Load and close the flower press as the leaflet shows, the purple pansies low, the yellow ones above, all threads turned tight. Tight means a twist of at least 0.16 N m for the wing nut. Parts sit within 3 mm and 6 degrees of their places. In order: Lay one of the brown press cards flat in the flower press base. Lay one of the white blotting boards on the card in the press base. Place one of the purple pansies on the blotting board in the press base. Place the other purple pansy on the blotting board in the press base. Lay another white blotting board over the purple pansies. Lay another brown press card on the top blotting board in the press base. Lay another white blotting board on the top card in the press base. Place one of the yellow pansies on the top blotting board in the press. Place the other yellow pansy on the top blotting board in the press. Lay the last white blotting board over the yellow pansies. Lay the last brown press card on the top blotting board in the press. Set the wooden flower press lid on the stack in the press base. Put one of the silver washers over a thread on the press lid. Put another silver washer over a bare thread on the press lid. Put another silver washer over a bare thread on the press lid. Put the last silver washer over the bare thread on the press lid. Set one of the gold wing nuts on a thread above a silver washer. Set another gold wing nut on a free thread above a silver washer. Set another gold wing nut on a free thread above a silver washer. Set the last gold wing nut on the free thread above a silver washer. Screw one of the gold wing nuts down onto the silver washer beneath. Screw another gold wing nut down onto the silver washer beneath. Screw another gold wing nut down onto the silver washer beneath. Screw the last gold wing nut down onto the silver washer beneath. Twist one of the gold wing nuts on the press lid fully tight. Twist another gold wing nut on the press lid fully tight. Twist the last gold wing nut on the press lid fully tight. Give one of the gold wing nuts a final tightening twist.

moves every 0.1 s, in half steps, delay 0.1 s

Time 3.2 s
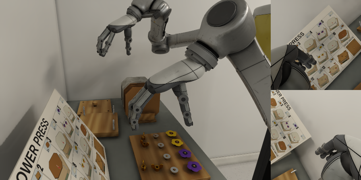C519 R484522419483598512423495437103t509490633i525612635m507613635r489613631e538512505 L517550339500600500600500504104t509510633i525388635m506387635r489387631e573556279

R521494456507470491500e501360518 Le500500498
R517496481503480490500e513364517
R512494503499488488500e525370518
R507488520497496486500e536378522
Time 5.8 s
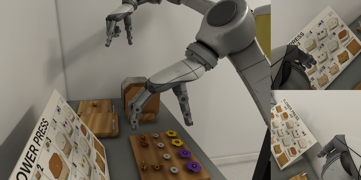C519 R486514427500600500426500433072t509490633i516609635m507547583r489543572e558453515 L517550339500600500600500504104t509510633i525388635m506387635r489387631e573555279

R508504505498496496500t501507501i500496500
R513512509498490494500t501509500i500493500
R517522517497482488500t501510500i500491500
R522532523495476484500t501510500i500491500
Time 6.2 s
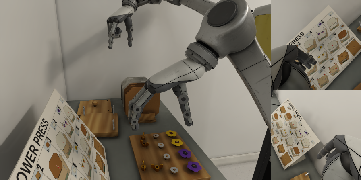C519 R489517429504600499431502428057t510501634i516601636m507547580r489543571e558455517 L517550339500600500600500504104t509510633i525388635m506387635r489387631e573555279

R526538526493472482500t501510500i500490500
R530542528493468480500t501510500i500490500
R530544528493468480500t502510500i500490500
R530546526495468480500t501510500i500490500
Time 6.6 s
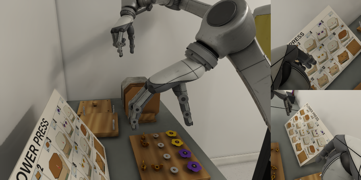C519 R495526434518598496449506414038t512513634i516588636m507547580r489543571e558463521 L517550339500600500600500504104t509510633i525388635m506387635r489387631e573555279

R528546526494468478500t501510500i500490500
R528546526494468478500t501508500i500489500e478540496
R528546526493466480500t501507500i500489500e475540492
R528546524493466480500t501508500i500489500
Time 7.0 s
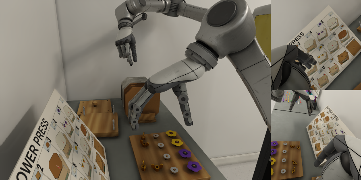C519 R501536440533594498472507404020t514524634i516574636m507547580r489543571e555471522 L517550339500600500600500504104t509510633i525388635m506387635r489387631e573555279

R528548524494468478500t501509500i500493500
R526550524494468478500t502510500i501494500
R526550522495468480500t500505499i501491498m500500499
R526550520495468480500t500499500i500497500m500500501
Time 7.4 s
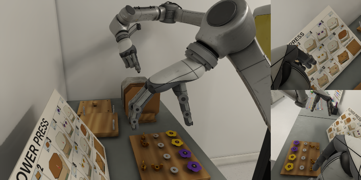C519 R507546445547588502496505400004t516535634i517564635m507547580r489543571e549481519 L517550339500600500600500504104t509510633i525388635m506387635r489387631e573555279

R523546518495470482500t500500501m500500501
R521540515495474484500t500503499i500497499m499500500e470538472
R515528511497482488500t501515496i502487495m500500497r500501497
R511518507499488492500t500502500i500502500m500500499r500501500
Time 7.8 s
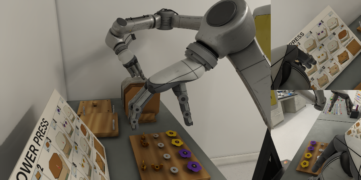C519 R511555449555583508515500401000t517539633i518558634m506547579r489544570e545489516 L517550339500600500600500504104t509510633i525388635m506387635r489387631e573556279

R506508506m500500501r500500501
hold
hold
hold
hold
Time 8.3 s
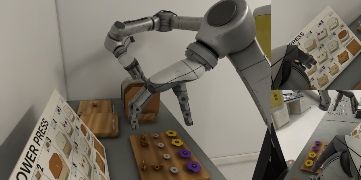C519 R512556450557582510517500402002t516537634i517564635m506547581r489544571e544490515 L517550339500600500600500504104t509510633i525388635m506387635r489387631e573556279

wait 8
R504498498
R506496498
hold
hold
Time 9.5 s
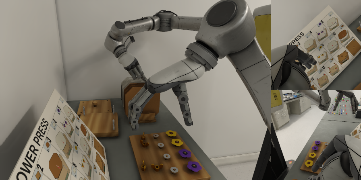C519 R512556449556582510517500402002t516537634i517564635m506547581r489544571e544490515 L517550339500600500600500504104t509510633i525388635m506387635r489387631e573556279

hold
R500514504
R500532506500498500500
R502546504
R502548502
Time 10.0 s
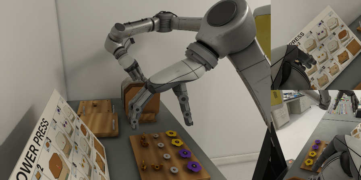C519 R512560450557582510518500402002t516537634i517564635m506547581r489544571e544493515 L517550339500600500600500504104t509510633i525388635m506387635r489387631e573556279

R502542502e489522489
R502532500
R502516498
hold
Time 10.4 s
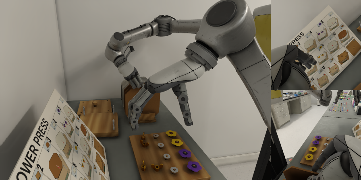C519 R512569450557582511518500402002t516537634i517564635m506547581r489544571e543497513 L517550339500600500600500504104t509510633i525388635m506387635r489387631e573556279

hold
hold
Rt501504500i500498500
Rt501505500i500496500
Rt501505500i500496500
